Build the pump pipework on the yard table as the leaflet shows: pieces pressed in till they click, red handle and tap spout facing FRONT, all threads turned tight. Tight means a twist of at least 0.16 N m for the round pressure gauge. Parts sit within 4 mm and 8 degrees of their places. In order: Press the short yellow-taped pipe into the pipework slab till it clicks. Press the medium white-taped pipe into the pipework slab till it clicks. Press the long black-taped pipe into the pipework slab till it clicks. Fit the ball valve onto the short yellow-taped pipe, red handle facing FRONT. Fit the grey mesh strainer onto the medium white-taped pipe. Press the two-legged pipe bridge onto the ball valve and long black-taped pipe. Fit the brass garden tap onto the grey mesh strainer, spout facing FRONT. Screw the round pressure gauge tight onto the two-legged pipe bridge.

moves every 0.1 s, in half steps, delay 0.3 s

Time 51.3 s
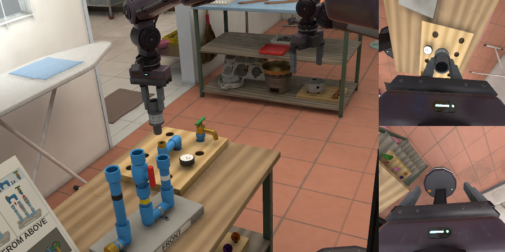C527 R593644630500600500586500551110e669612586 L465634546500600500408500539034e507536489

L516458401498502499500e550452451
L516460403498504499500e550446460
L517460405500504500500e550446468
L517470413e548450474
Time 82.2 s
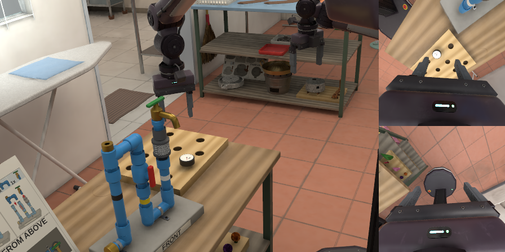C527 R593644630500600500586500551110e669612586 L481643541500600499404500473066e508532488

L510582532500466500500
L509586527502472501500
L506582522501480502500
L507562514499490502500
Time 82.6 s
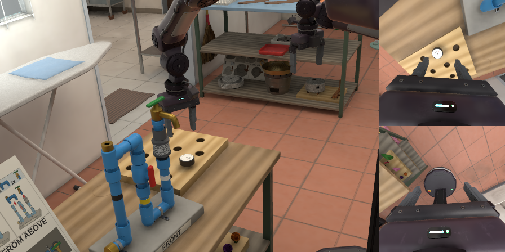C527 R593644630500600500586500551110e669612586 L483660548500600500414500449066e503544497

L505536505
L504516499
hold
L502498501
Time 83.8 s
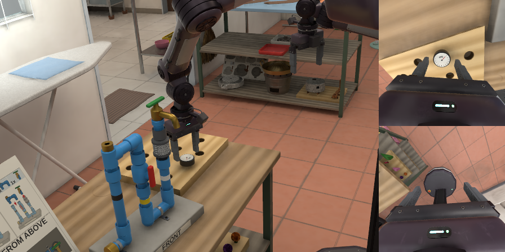C527 R593644630500600500586500551110e669612586 L484681553500600499421500438066e502556506

L502512499500500500460
L502506501500500500460
L502502499500500500460
L502500499500500500460
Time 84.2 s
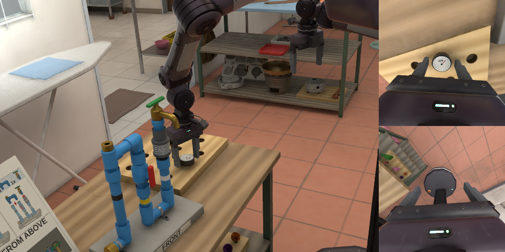C527 R593644630500600500586500551110e669612586 L484685553500600500421500438066e502558508

L502500499500500500490
L502500499500500500490
L502500499500500500490
hold
hold
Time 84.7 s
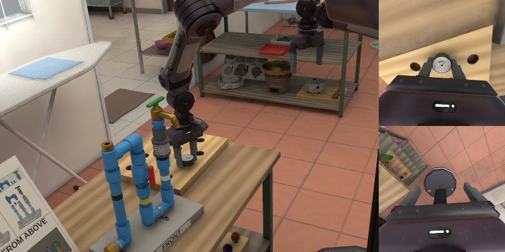C527 R593644630500600500586500551110e669612586 L484686553501600500421500438046e502559509

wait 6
L502482499
L501460498
L489434495
L478416488
L468408479500502500500
L462408473
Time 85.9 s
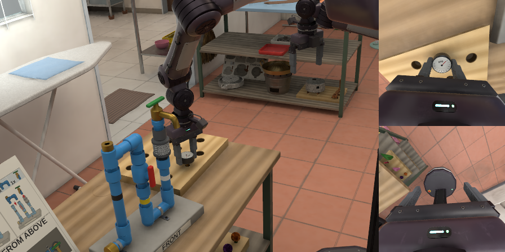C527 R593645630500600500586500551110e669612586 L483681553500600500421500439046e502554505

L459410466500502500500
L458410462
L460414456500504500500
L461416450
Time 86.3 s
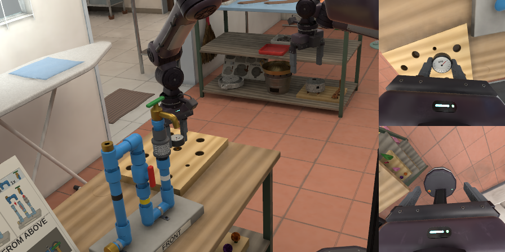C527 R593644630500600500586500551110e669612586 L475661548500600500420500439046e503542496

L462420447500504500500
L463422443
L465424437500502500500
L466426433500504500500e521478475
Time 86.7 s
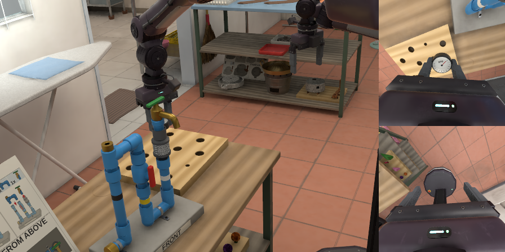C527 R593644630500600500586500551110e669612586 L466642538500600500419500441046e508533488

L470430428
L472432424500504500500
L474436421
L476440419500502500500e514468493
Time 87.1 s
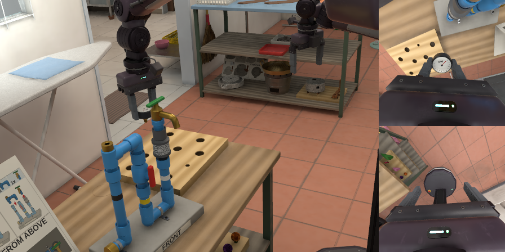C527 R593645630500600500586500551110e669613586 L458626524500600500417500444046e513526482

L479444416500504500500e515454500
L480446412e512458503
L483450409498502501500e510470503
L486458405498502501500e506468510
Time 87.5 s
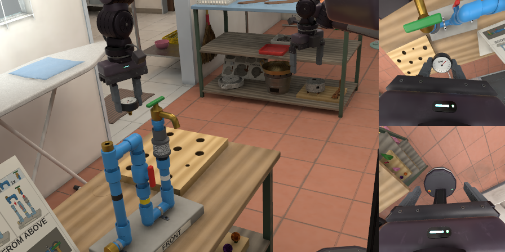C527 R593644630500600500586500551110e669613586 L452613506500600501416501446046e518518480

L489466402500502500500e501474513
L491472400500502500500
L496488408
L498502421
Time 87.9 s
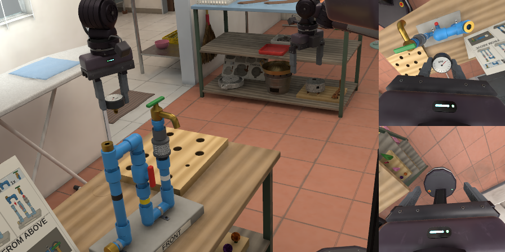C527 R593644630500600500586500551110e669612586 L447603486500600500415500447046e520511481

L501514449
L503518474
L503512490
L505502497
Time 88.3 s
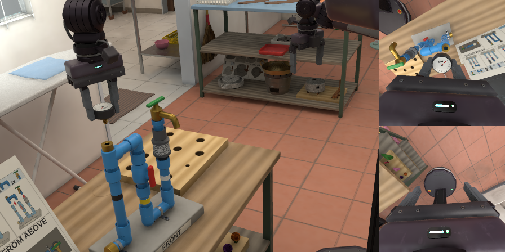C527 R593644630500600500586500551110e669612586 L446602467500600500415500448046e518512482

hold
hold
L504504499
L504512499500502500500
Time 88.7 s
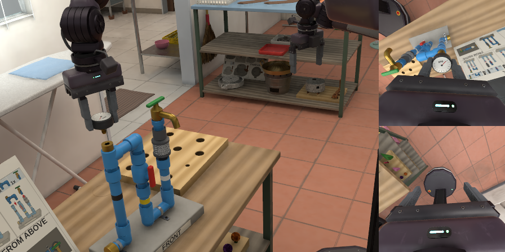C527 R593645630500600500586500551110e669612586 L446604465500600500415500448046e518513482

L504516499
L504518501
L506518502
L504516499
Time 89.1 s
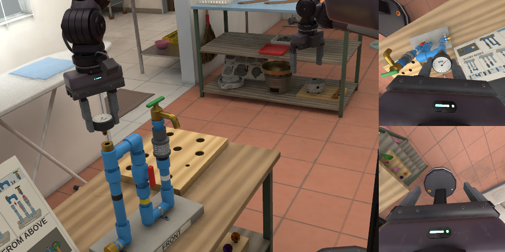C527 R593644630500600500586500551110e669612586 L446606465500600500414500449046e518514481

L504514499
L504512499
L504508499
L504506499
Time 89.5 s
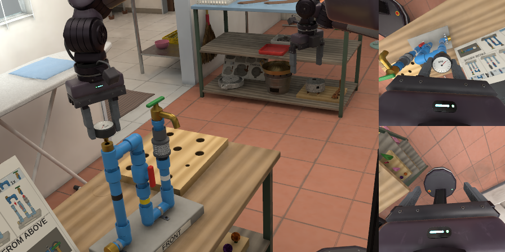C527 R593644630500600500586500551110e669612586 L446610465500600500414500449046e517516481

L504504499
L505504497
hold
hold
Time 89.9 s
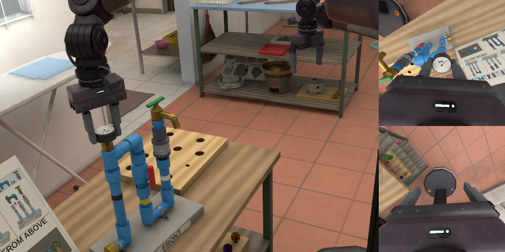C527 R593644630500600500586500551110e669612586 L446613465500600500414500449046e517517481

L502504499499528502500
L502504499499558502500
L503504497499582502500
L503504497499592502500
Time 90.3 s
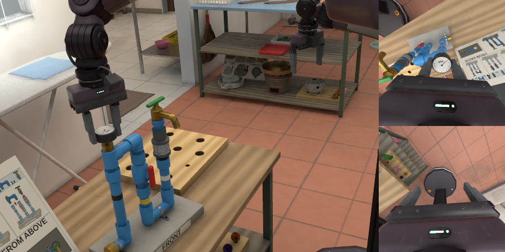C527 R593645630500600500586500551110e669612586 L446613465500600500413500451046e517517481

L503504497499574502500
L502504499499550502500
L502504499499538502500
L503504497499536502500
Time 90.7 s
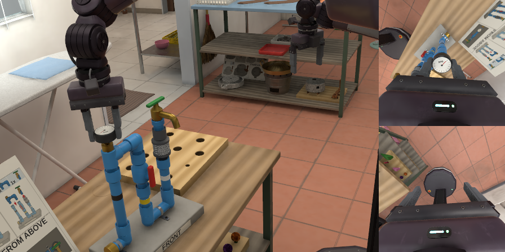C527 R593645630500600500586500551110e669612586 L446613465500600501400500508046e516513484

L502504499499536502500
L502504499499540502500
L503504497499564502500
L503504497499592502500
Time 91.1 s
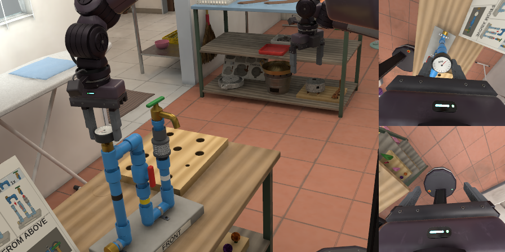C527 R593645630500600500586500551110e669612586 L446613465500600500407500537046e516511485

L502504499499604502500
L502504499500604500500
L502504499502604501500
L502504499502600501500
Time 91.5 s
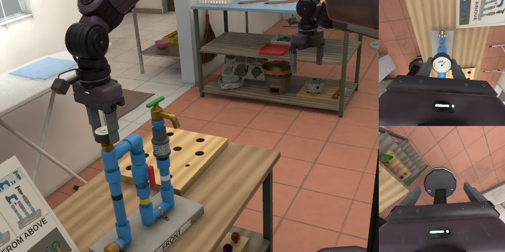C527 R593645630500600500586500551110e669612586 L446613465500600500440500580046e515508489

L502504499500576500500
L502504499502550501500
L502504499502540501500
L502504501500536500500
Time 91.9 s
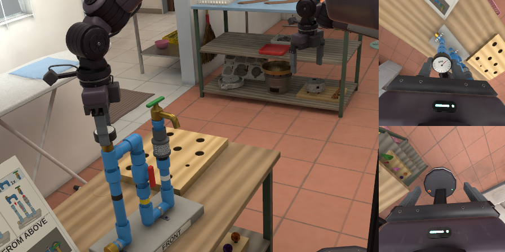C527 R593644630500600500586500551110e669612586 L446613465500600500509500600046e513505493

L502504501500534500500
L502504501502540501500
L502504499502566501500
L502504499500592500500
